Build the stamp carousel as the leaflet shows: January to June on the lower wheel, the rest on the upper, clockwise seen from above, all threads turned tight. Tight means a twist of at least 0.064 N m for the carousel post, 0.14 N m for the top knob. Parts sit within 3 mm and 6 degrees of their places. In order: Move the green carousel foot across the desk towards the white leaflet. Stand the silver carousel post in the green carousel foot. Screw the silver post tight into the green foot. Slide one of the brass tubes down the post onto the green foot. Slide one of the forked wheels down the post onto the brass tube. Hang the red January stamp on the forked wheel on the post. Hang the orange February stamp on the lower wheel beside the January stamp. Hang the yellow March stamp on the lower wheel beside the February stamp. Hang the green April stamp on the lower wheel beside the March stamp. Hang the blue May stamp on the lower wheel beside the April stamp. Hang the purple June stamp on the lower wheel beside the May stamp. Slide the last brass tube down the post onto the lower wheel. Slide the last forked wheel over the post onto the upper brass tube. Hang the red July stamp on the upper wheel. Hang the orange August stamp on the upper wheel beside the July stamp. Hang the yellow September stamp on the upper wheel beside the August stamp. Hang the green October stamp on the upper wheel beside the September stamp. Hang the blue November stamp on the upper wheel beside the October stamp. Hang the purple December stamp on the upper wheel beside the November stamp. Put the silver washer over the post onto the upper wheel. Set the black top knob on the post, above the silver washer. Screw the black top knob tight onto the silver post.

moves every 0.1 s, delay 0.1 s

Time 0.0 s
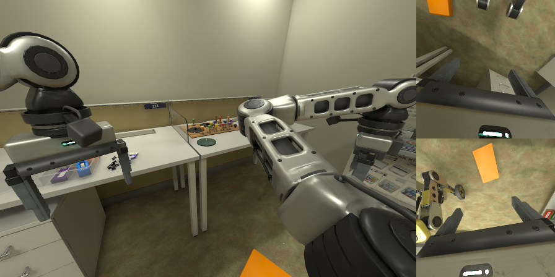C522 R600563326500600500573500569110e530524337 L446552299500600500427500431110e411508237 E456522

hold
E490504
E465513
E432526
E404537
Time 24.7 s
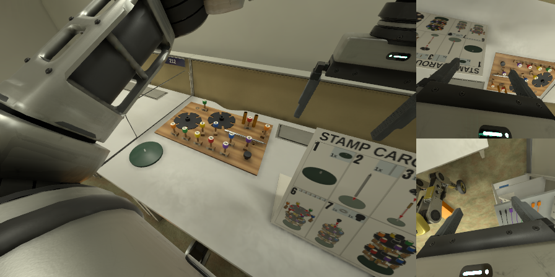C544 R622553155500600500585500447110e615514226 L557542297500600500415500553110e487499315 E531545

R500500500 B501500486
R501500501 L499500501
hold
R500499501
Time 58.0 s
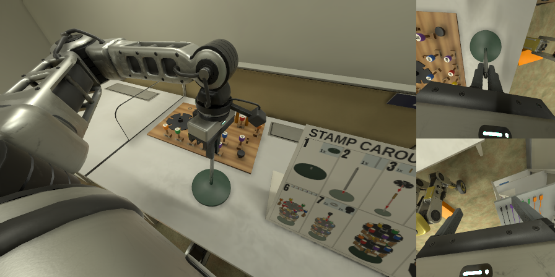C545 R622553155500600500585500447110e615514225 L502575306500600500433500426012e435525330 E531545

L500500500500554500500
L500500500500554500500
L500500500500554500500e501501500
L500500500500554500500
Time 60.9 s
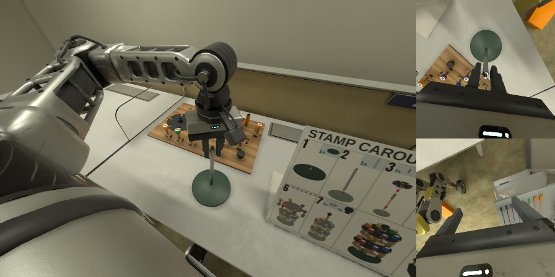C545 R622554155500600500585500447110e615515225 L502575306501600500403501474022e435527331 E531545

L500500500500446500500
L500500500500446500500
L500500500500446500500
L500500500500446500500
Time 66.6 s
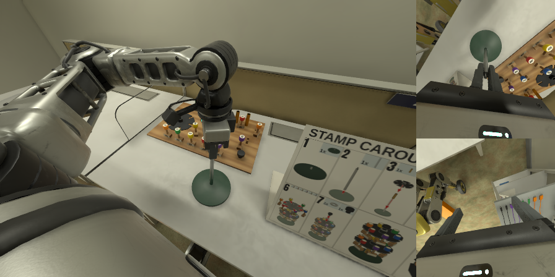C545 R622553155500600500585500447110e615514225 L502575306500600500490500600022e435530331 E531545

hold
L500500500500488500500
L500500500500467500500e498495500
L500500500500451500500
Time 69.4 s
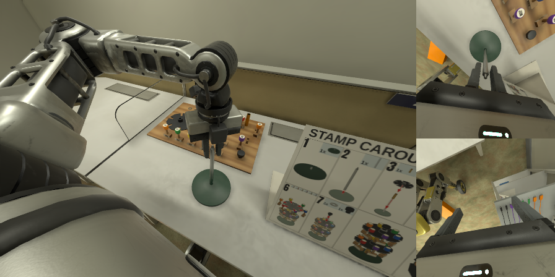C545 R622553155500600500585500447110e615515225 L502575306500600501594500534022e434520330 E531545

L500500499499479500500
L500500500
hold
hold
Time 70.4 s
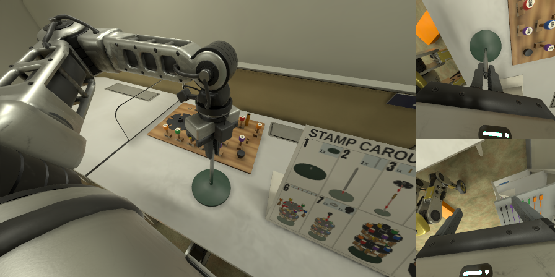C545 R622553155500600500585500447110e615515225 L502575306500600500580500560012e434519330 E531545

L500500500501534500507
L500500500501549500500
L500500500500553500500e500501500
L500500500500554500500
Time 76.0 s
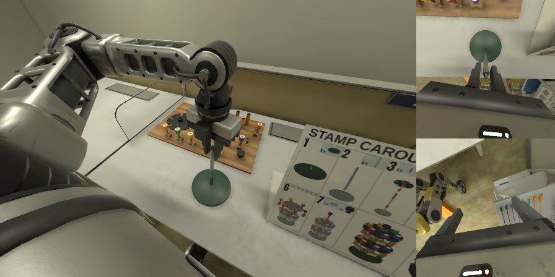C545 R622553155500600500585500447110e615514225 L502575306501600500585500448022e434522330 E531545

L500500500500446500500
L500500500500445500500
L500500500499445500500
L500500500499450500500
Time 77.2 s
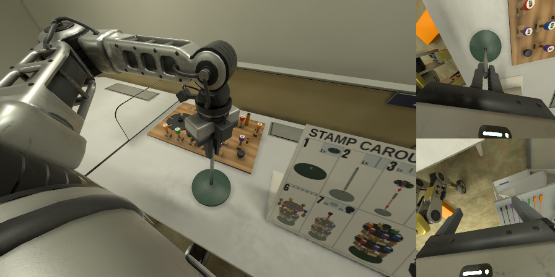C545 R622553155500600500585500447110e615514225 L502575306500600500580500560012e434520330 E531545

L500500500500504500500
L500500500500522500497e500499500
L500500500500542500507
L500500500501552500500
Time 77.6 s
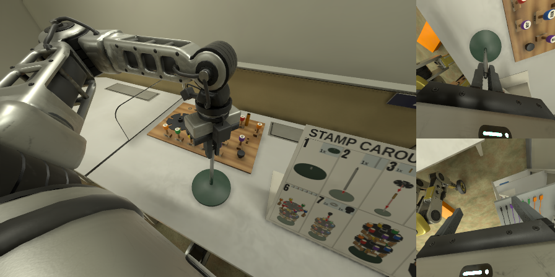C545 R622553155500600500585500447110e615515225 L502575306500600500591500541012e434520330 E531545

L500500500501554500500
L500500500500554500500e500500500
L500500500500554500500
L500500500501554500500
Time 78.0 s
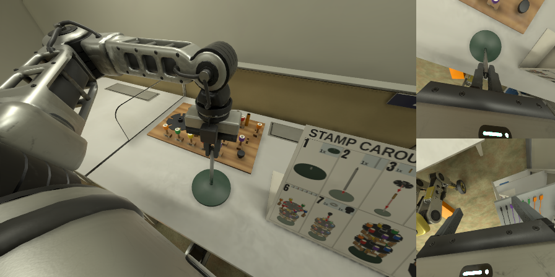C545 R622553155500600500585500447110e615515225 L502575306500600500593500463012e434521330 E531545

L500500500500554500500
L500500500500554500500
L500500500500554500500
L500500500500554500500e500501500
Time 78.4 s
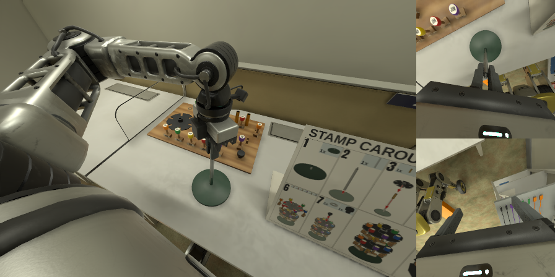C545 R622553155500600500585500447110e615514225 L502575306500600500537500407012e434523330 E531545

L500500500500554500500
L499500500500554500500
L499500500500554500500
L500500500500554500500
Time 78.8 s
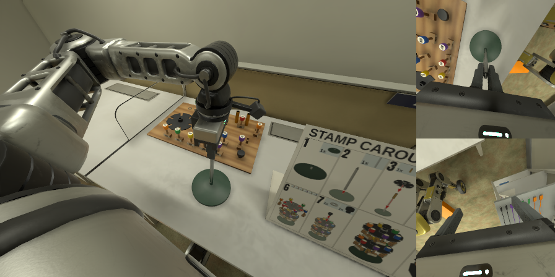C545 R622553155500600500585500447110e615514225 L502575306500600500459500409012e434525330 E531545

L500500500500554500500e498501501
L500500500500554500500
L500500501500555500500
L500500501500555500500
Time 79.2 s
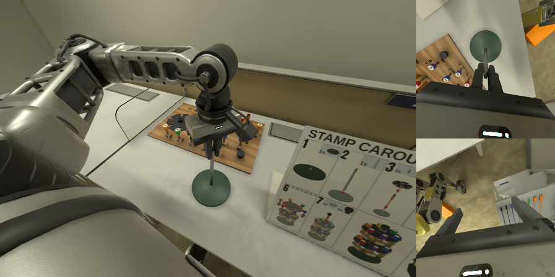C544 R622554155500600500585500447110e615515225 L502576306500600500406500467012e435527331 E531545

L500500500501554500500
L500500501501554500500e500500500
L500500501500554500500
L500500500500554500500
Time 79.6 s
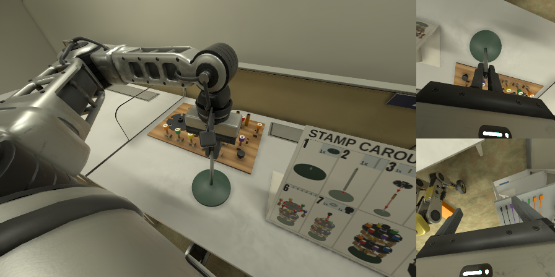C544 R622554155500600500585500447110e615514225 L502575306500600500411500546012e435528331 E531545

L500500500500554500500
L500500500500554500500
L500500500500550500500e499500500
L500500500500532500500
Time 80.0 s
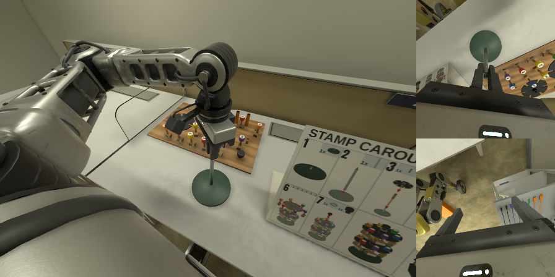C544 R622553155500600500585500447110e615515225 L502575306500600500471500596012e435530331 E531545

hold
hold
hold
L500500500500500500510
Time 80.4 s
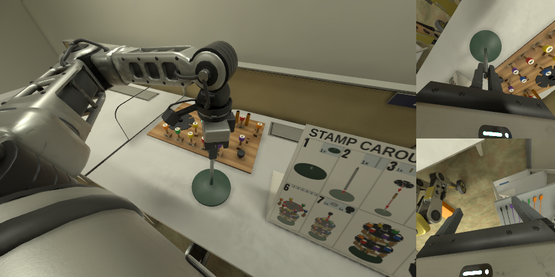C545 R622553155500600500585500447110e615514225 L502575306500600500489500599012e435529331 E531545

hold
hold
hold
L500500500500488500500
L500500500500467500500
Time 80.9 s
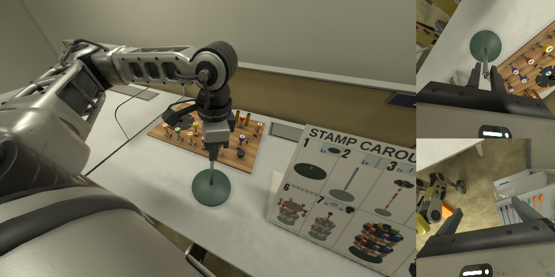C545 R622553155500600500585500447110e615514225 L502575306500600500487500599022e435529331 E531545

L500500500500452500500
L500500500500447500500
L500500500500446500500
L500500500500446500500e498494500
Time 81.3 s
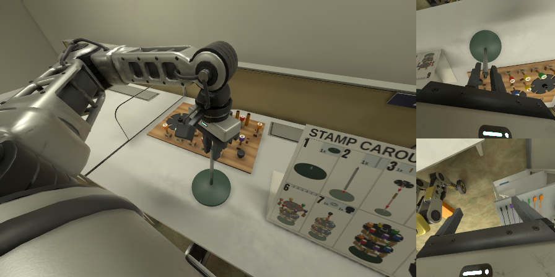C545 R622553155500600500585500447110e615514225 L502575306500600500426500568022e435529331 E531545

L500500500500446499500
L500500500500446500500
L500501500499446500500
L501500500500446500500e499496500
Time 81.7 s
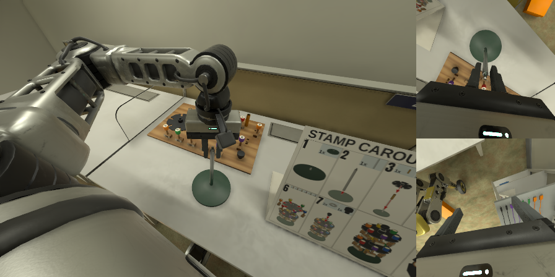C544 R622554155500600500585500447110e615515225 L502576306500600500400500494022e435528331 E531545

L500500500500446500500
L500499500500446500500
L500499500500446500500
L500500500500446500500e498496500
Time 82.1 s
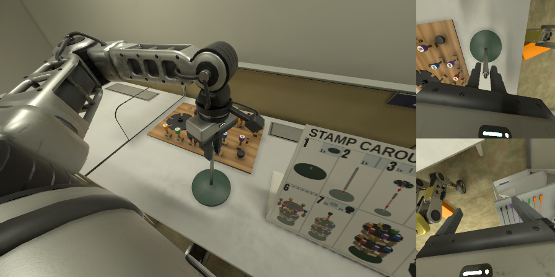C545 R622553155500600500585500447110e615514225 L502575306500600500436500423022e435526331 E531545

L500500500500446499500
L500500500500446499500
L500500500500446500500e498495500
L500500500499446500500
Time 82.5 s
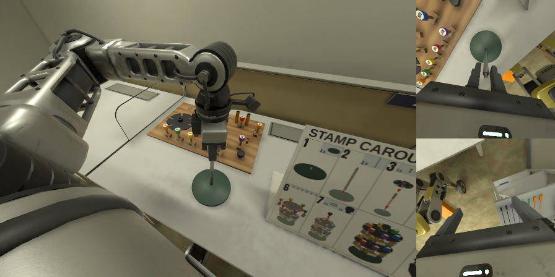C545 R622553155500600500585500447110e615514225 L502575306501600500511500401022e434525330 E531545

L500500500499447500500
L500500500500447500500
L500500500500446500500e500494499
L500500500500446500500
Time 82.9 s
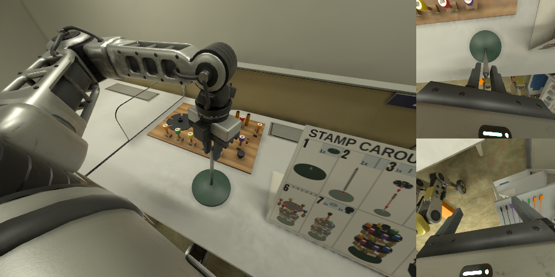C545 R622554155500600500585500447110e615515225 L502575306501600500585500447022e434523330 E531545

L500500500500446500500
L500500500500446500500
L500500500500446500500e500494499
L500500500499446500500
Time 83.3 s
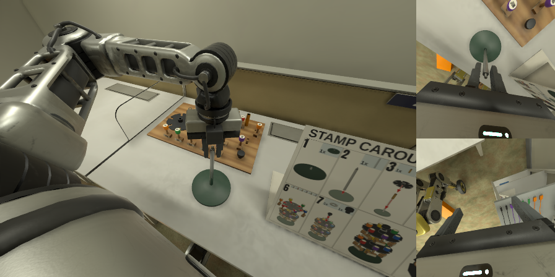C545 R622554155500600500585500447110e615515225 L502575306501600500599499514022e434522330 E531545

L500500500499458500500
L500500500500480500500
L500500500500495500500
hold
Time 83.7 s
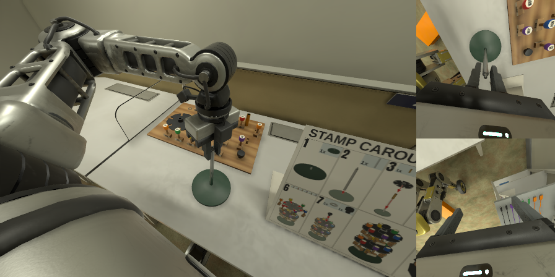C545 R622553155500600500585500447110e615515225 L502575306501600500581499559022e434520330 E531545

L500500500500500500478
hold
hold
hold
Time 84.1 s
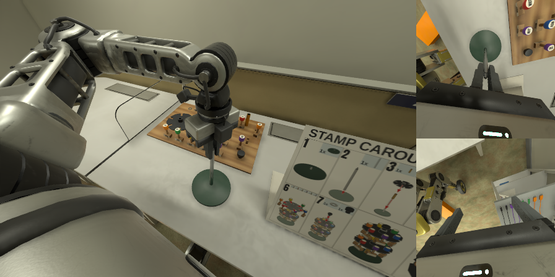C545 R622553155500600500585500447110e615515225 L502575306501600500581500559011e434520330 E531545

L500500500500504500500
L500500500500523500500
L500500500500542500500
L500500500500552500500e500501500
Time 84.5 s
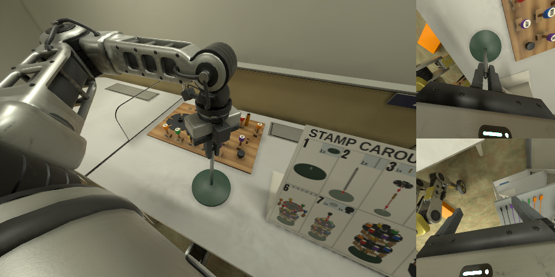C545 R622553155500600500585500447110e615515225 L502575306500600500592500539011e434521330 E531545

L500500500501554500500
L500500500501554500500
L500500500501554500500
L500500500501554500500
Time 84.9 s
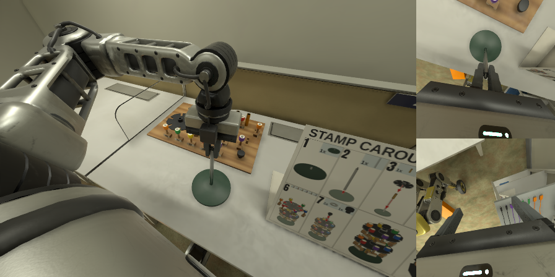C545 R622553155500600500585500447110e615514225 L502575306500600500592500461011e434522330 E531545

L500500500501554500500e499502501
L500500500500554500500
L500500500500554499500
L499500500500554499500
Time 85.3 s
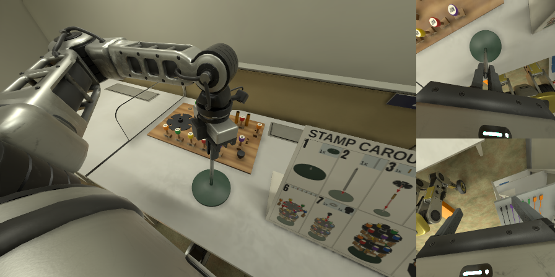C544 R622554155500600500585500447110e615515225 L502576306500600500536500407011e435524330 E531545

L500500500500553499500e498503500
L500500500500553499500
L500500500500554499500
L500500500500554499500
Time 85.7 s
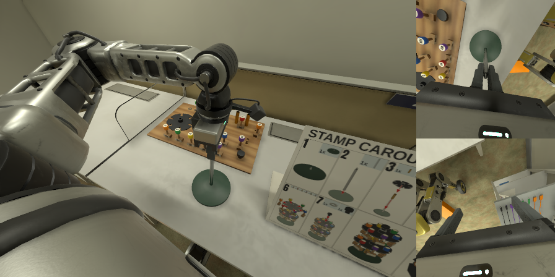C544 R622554155500600500585500447110e615515225 L502576306500600500458500409011e435525331 E531545

L500500500500554499500e500501499
L500500500500554499500
L500500501500554499500
L500500501500554500500
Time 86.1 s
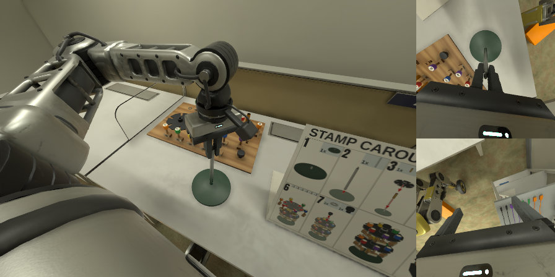C545 R622553155500600500585500447110e615514225 L502575306500600500405500468011e435526331 E531545

L500500501500554500500e500500500
L500500501500554499500
L500500501500554500500
L500500501500554500500
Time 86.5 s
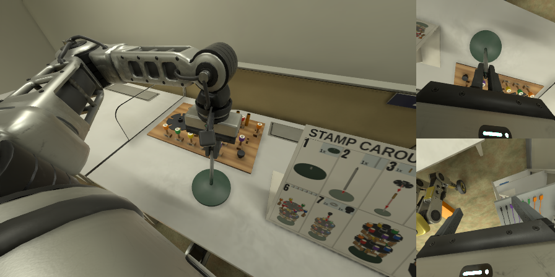C544 R622553155500600500585500447110e615514225 L502575306500600500411500546012e435527331 E531545

L500500500500554499500
L499500499500555499500e500502499
L500500500501551500500
L500500500500532500500
